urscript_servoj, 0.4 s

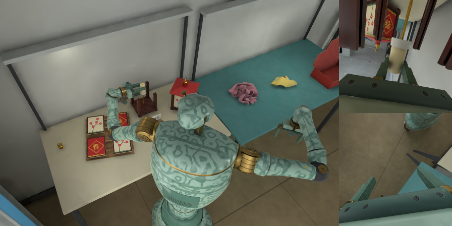R joints 58 82 -41 110 137 -130 73, 377 -453 260, 0 0 -100, 0 100 0, 110. L joints 11 44 23 75 -87 84 -102, 503 477 213, 74 -66 -9, 67 75 1, 33. Torso joints 389. Base. Camera -639 -78 1445, 61 19 -77, 33 -94 3
servoj([1.0163, 1.4368, -0.7126, 1.9203, 2.3971, -2.2775, 1.2731]) # right
rq_move(0) # right
servoj([0.1956, 0.7685, 0.4016, 1.3051, -1.5121, 1.4617, -1.7803]) # left
rq_move(180) # left
set_torso([0.389])
set_base([0.000, 0.000, 0.0000])

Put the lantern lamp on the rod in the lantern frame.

servoj([1.0180, 1.4371, -0.7125, 1.9200, 2.3993, -2.2797, 1.2743]) # right
servoj([0.2286, 0.7066, 0.3419, 1.1098, -1.5186, 1.5137, -2.0062]) # left
rq_move(255) # left
set_base([0.000, 0.000, -0.0002])
